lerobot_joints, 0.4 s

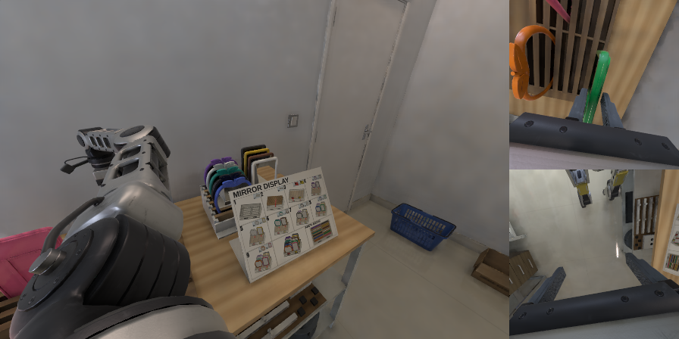R joints 127 37 -90 113 -54 98 -101, 323 -110 405, 0 0 -100, 0 100 0, 110. L joints 122 74 75 43 73 86 58, -16 777 222, 1 0 -100, 8 100 0, 26. Torso joints 477. Base. Head 55 25. Camera 93 76 563, 52 74 -42, 82 -57 0
{"right_j1.pos": 126.6, "right_j2.pos": 36.8, "right_j3.pos": -90.1, "right_j4.pos": 112.7, "right_j5.pos": -54.3, "right_j6.pos": 98.2, "right_j7.pos": -101.5, "right_grip.pos": 100, "left_j1.pos": 121.9, "left_j2.pos": 74.4, "left_j3.pos": 75.0, "left_j4.pos": 42.8, "left_j5.pos": 73.0, "left_j6.pos": 85.8, "left_j7.pos": 58.0, "left_grip.pos": 24, "t1.pos": 477.2, "forward.pos": 0.0, "left.pos": 0.0, "turn_left.pos": 0.0, "pan.pos": 55.1, "tilt.pos": 25.0}

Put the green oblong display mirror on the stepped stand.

{"right_j1.pos": 126.6, "right_j2.pos": 36.8, "right_j3.pos": -90.1, "right_j4.pos": 112.7, "right_j5.pos": -54.3, "right_j6.pos": 98.2, "right_j7.pos": -101.5, "right_grip.pos": 100, "left_j1.pos": 121.8, "left_j2.pos": 74.4, "left_j3.pos": 75.2, "left_j4.pos": 43.0, "left_j5.pos": 72.9, "left_j6.pos": 85.6, "left_j7.pos": 57.9, "left_grip.pos": 0, "t1.pos": 477.2, "forward.pos": 0.0, "left.pos": 0.0, "turn_left.pos": 0.0, "pan.pos": 55.0, "tilt.pos": 25.0}
